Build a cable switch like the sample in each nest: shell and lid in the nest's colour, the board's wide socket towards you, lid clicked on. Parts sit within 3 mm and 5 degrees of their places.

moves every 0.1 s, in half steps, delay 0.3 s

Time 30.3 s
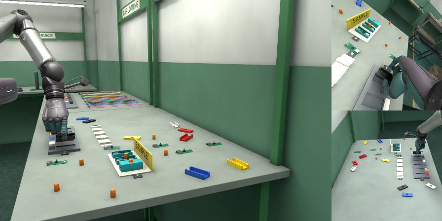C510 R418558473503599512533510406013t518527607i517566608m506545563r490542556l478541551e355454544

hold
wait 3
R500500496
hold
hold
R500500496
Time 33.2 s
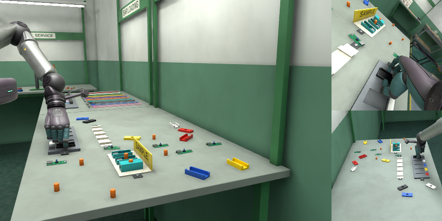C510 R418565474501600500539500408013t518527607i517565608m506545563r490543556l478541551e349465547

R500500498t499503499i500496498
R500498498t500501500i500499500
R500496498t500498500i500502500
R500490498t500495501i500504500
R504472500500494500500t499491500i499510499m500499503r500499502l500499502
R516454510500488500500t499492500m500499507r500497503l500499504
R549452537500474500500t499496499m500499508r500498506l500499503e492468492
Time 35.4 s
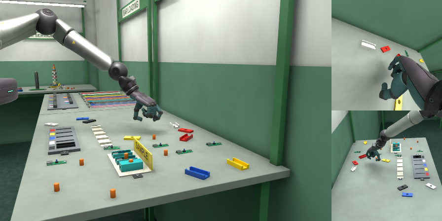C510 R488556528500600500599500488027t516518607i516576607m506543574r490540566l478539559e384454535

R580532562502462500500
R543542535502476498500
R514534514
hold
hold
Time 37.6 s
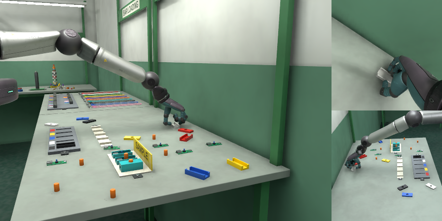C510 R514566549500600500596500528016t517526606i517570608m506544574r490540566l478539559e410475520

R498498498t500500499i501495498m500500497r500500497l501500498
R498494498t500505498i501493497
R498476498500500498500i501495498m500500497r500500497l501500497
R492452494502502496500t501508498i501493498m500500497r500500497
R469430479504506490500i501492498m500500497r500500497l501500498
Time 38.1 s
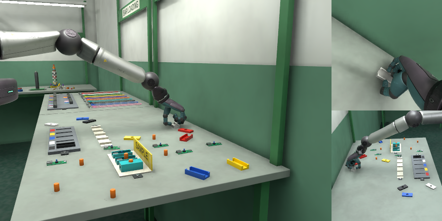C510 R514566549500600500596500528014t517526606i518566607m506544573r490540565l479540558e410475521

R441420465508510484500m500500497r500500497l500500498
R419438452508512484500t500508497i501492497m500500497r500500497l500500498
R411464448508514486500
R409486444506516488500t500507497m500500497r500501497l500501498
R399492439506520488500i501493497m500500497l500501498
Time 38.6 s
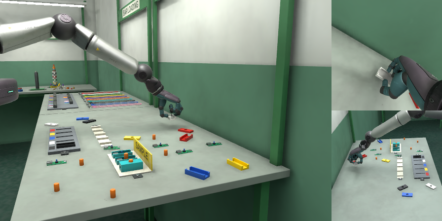C510 R508554545507600503597493523013t518527607i517565608m506544568r490540560l479540555e406461522

R382490431508524488500t500506497m500500497
R366488427510530490500m500501498r499501499l500501499
R360490425512536494500l500501499
R360494420512542500500m500501499r500501499
R362498419512548506500r500502499
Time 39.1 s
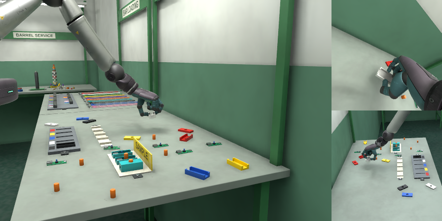C510 R487551532518598507598482508012t518527607i517565608m506544564r490541557l478541552e406433504

R362502416512552510500
R362504416510558516500
R364506415507564522500
R366508415507568526500
R366512417505572530500
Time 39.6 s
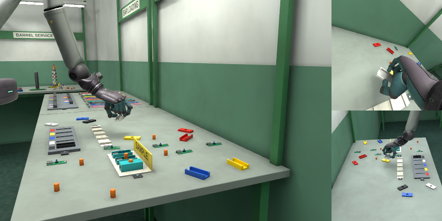C510 R456549515519598510595484473013t518527607i517565608m506545563r490543556l478542551e399421497

R366514417503578532500
R374522423501580534500
R384534429499578532500
R415546450499564526500
R449554471500542516500
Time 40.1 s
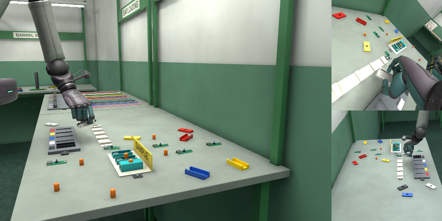C510 R429551498506599508573501432013t518527607i517565608m506545563r490543556l478542551e391414494

R480546488500524508500
R494526496500510504500
hold
hold
R498500498
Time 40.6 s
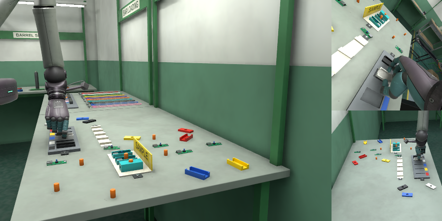C510 R412561488493599508537510408013t518527607i517565608m506545563r490543556l478542551e398419494

hold
hold
R500502500
hold
hold
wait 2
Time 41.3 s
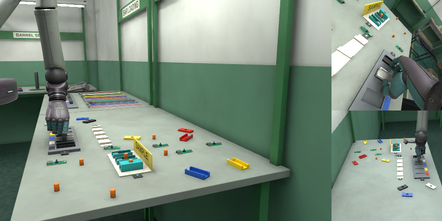C510 R412561488492599508537510407013t518527607i517565608m506545563r490543556l478542551e400420494

R498502498502498502500
R498506498506498502500
R498508498
R498506498
R498504500
R500502500500500498500
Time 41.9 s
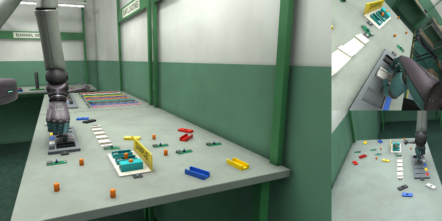C510 R412562488491599510537512408013t518527607i517565608m506545563r490543556l478542551e400421494

R500502498502500494500
R498502496504500490500
hold
R498502496498500494500
R498504498488500494500
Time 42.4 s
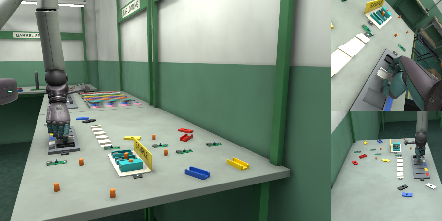C510 R412563488493599511537513408013t518527607i517565608m506545563r490543556l478542551e401422495

R498506500482498492500
R496504502484500492500
hold
hold
R498500498500500500500t499506497
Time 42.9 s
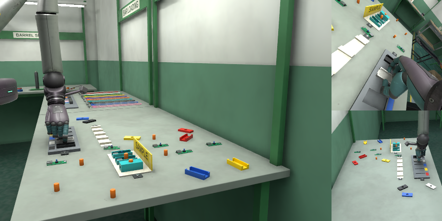C510 R412564488499600505539505408013t518527607i517565608m506545563r490543556l478542551e399424500

Ri501492497
Rt499505498i501494498
Rt500502499i500498499
R498498498t500499500i500501500
R498496498t500496500i500503500
R498490498t499494502i499505500
R498476498t499493500i499507499m500499505r500498504l501498502
R498460498t499497499i499505499m500499506r500499503l501497503
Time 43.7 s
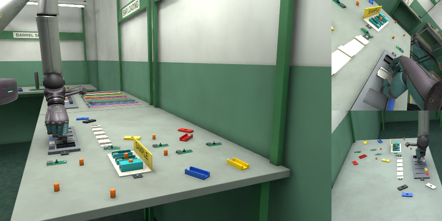C510 R412564488500600503538503408014t518526607i517567608m506545563r490543556l478542551e399425502

R498444498t500499499m500500507r500498507l500498505
R498434498m500500506
R500436500m500500505r500500504l500500503
R500448498r500500502
R498468498m500500502r500500502l501500502
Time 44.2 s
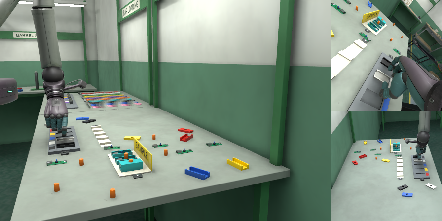C510 R412557488500600503538503408023t517520606i516574607m506544569r490541561l478539555e396419498

hold
Rr500500502l501500502
hold
Rl500500501
B500499500
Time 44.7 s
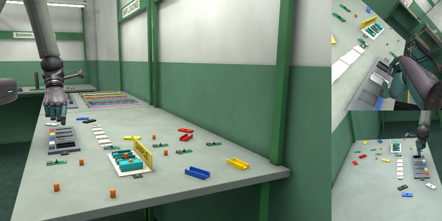C510 R412548488500600503538503408023t517520607i516574607m506544574r490541565l479539558e390411490

B503493500
B509482500
B516469500
B521457499
B525450499
B526447499
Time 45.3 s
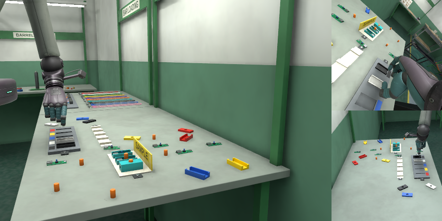C510 R413548485500600503538502408023t517520607i516574607m506544574r490541566l479539560e391411487

B526447500
B524451500
B521458500
B515468499
B509480499
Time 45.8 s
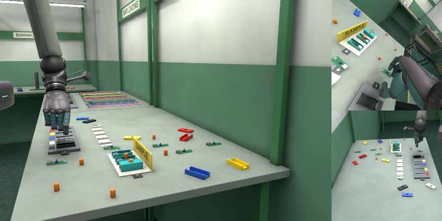C510 R427548454500600503538503408023t517520607i516574607m506544574r490541566l479539560e403411460

hold
hold
hold
hold
hold
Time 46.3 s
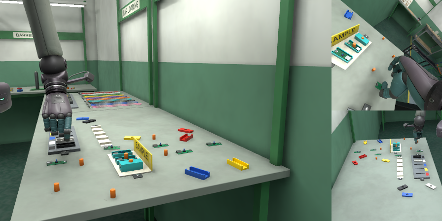C510 R432548442500600503538503408023t517520607i516574607m506544574r490541566l479539560e410411444

hold
hold
hold
R520500492500496500500t499498500i500502500
R546500485500492500500
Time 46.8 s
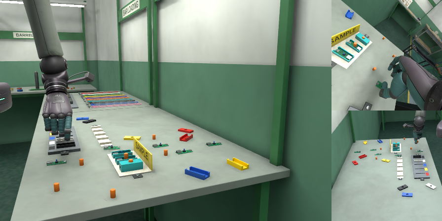C510 R432548442500600503538503408023t517520607i516574607m506544574r490541566l479539560e409411445

R585500476500484500500
R613500468500474500500
R635500465500462498500
R647500461500452498500
R651500459500440498500e535516469
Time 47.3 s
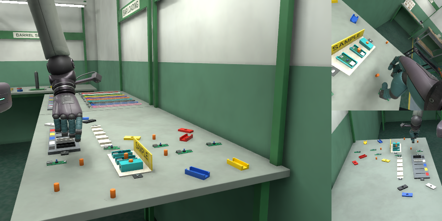C510 R442549440500600503544503410026t516518607i516576607m506544574r490541566l479539560e412412443

R653500459498430498500
R653500459498418498500
R649500461500410498500
R641500463500404498500
R631500465500402498500
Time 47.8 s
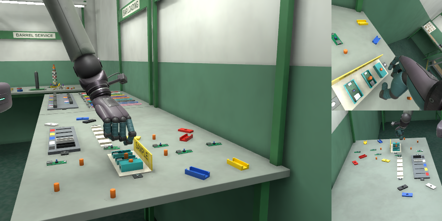C510 R471549432499600502573503432026t516518607i516576607m506544574r490541566l479539560e420415435

R623500467500402498500
R617500468500402496500
R609506468502402496500
R599516470502402496500e541608349
R579534474502408496500e541622381
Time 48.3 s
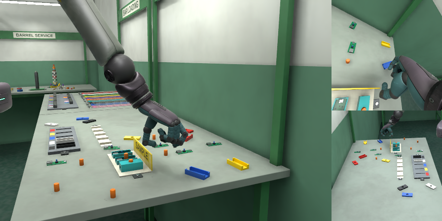C510 R502550425497600500600503496026t516518607i516576607m506544574r490541566l479539560e431422416

R556550481502416496500e538628413
R530556491502438496500e531608447
R512550496502464498500
R502530500502484498500
hold
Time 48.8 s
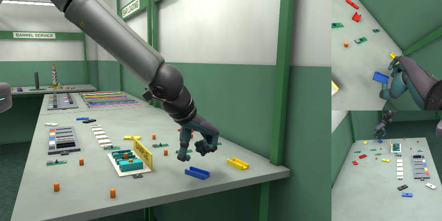C510 R523556419499600499577502563026t516518607i516576607m506544574r490541566l479539560e440444386

hold
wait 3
R498498502
hold
hold
hold
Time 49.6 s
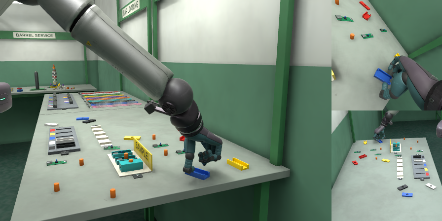C510 R525563419500600500566500575026t516518607i516576607m506544574r490541566l479539560e442454383

R496508502t501506500i500494500
R496518502i500498500
R496522502t500504499i500497499m500500499r500500499l500500499
R498516500t501507500i501495500m500500501r500499500l501500500
Ri501495501
Rt500501500m500500501l500500501
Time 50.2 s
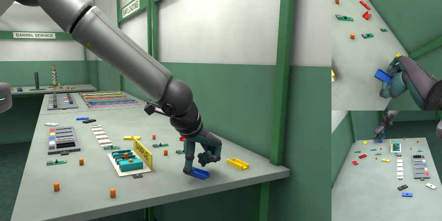C510 R524564419500600500566500575020t517522607i517572607m506544574r490541566l479539560e443455383

Rt500497500i500498500
Rt500498499i500497498m500500499r500501499l500500499
Rt500503498i500495497m500500497r500500497l501500497
R498494500t500508497i501492497
R498474500500502500500m500500497r500500497l501500497
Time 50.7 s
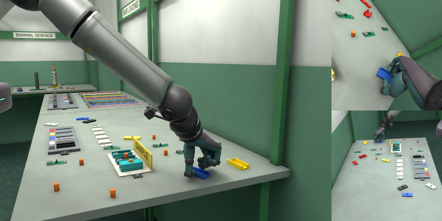C510 R524566419500600500566500575015t517526606i517568608m506544575r490540566l479539560e443457382

R496448504500508500500i501493498m500500497r500500497l501500497
R480418516500524500500t501507498i501492497m500500497r500500497
R453402533498540502500m500500497r500500497l500500498
R419418558498552502500m500500497r500500497l500500498
R390448576496558502500
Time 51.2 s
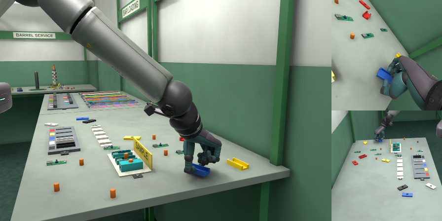C510 R524563419500600500567500574013t517527606i517566607m506544571r490540562l479539556e442453383

R372478587498558502500m500500497r500501498l500501498
R366492591498560504500
R364498591498560504500m500500497r499501498
R366500591496560504500e446442671
R366498589496558504500m500501498r499501499l500501499e436458669
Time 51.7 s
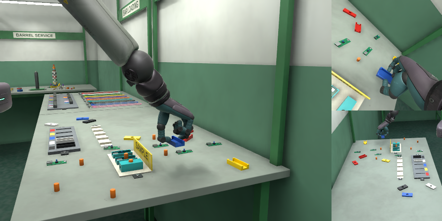C510 R507548432499600499590502544013t518527606i517566607m506544566r491540559l479539553e432427398

R366500589498558504500
R366500589498560504500
R364502591498560504500r500502499l500501500
R364502591498560504500
R362502593498558506500
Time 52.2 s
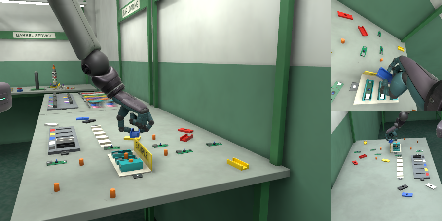C510 R481547451496600499600504504013t518527606i517566607m506545563r490541557l479541551e420414432

R362502593500558506500
R362502595500558506500
R362502595500558506500
R362502597502560506500
R362504597502560506500
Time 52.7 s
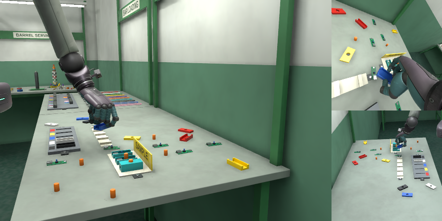C510 R449547473494600501589506455013t518527606i517566607m506545563r490543556l478542551e408413451

R366510595504558506500
R382536584504556506500e486556576
R405562568504552504500
R439572543502538504500
R470566519502522502500
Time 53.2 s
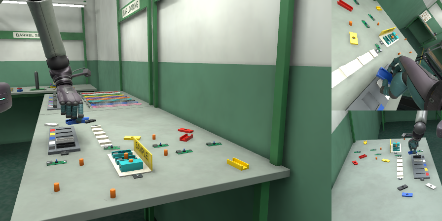C510 R419548493493600505560508420013t518527606i517566607m506545563r490543556l478542551e404419464

R492542504502510502500
hold
hold
hold
hold
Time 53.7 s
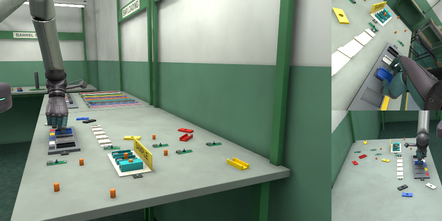C510 R406561502493599508537510408013t518527606i517566607m506545563r490543556l478542551e404432477

R500504500504496504500
R502508500506494506500
R502510500
R500508500t499506497
R500504500502500500500
R500502498502500498500
